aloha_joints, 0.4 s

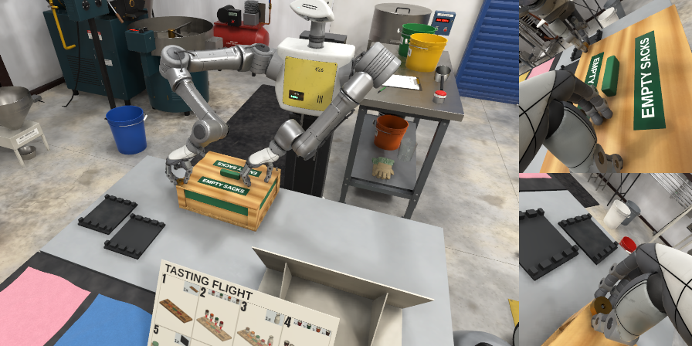R joints 86 60 -101 109 66 -91 144, 657 -336 129, 0 0 -100, 28 -96 0, 17, tips 16 33 133, 26 67 135, 5 65 134, -11 45 61. L joints 113 31 -133 104 -21 -5 141, 547 -73 128, 1 -1 -100, -44 90 -1, 49, tips 13 -18 134, 25 -83 135, 7 -83 135, -11 -84 131. Torso joints 714. Base. Camera 1509 256 918, -76 -25 -60, -33 94 2
[1.980, 0.540, -2.329, 1.823, -0.373, -0.092, 2.462, 0.47, 0.013, -0.018, 0.134, 0.025, -0.083, 0.135, 0.007, -0.083, 0.135, -0.011, -0.084, 0.131, 1.496, 1.054, -1.759, 1.896, 1.153, -1.593, 2.505, 0.16, 0.016, 0.033, 0.133, 0.026, 0.067, 0.135, 0.005, 0.065, 0.134, -0.011, 0.045, 0.061, 0.714, 0.000, 0.000, 0.000]

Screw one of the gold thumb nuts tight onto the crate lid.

[1.965, 0.539, -2.325, 1.820, -0.379, -0.102, 2.459, 0.44, 0.014, -0.022, 0.134, 0.025, -0.083, 0.135, 0.007, -0.083, 0.135, -0.011, -0.084, 0.131, 1.506, 1.013, -1.754, 1.834, 1.245, -1.640, 2.604, 0.02, 0.020, 0.074, 0.112, 0.022, 0.046, 0.126, 0.005, 0.046, 0.124, -0.012, 0.046, 0.060, 0.715, 0.000, 0.000, 0.000]
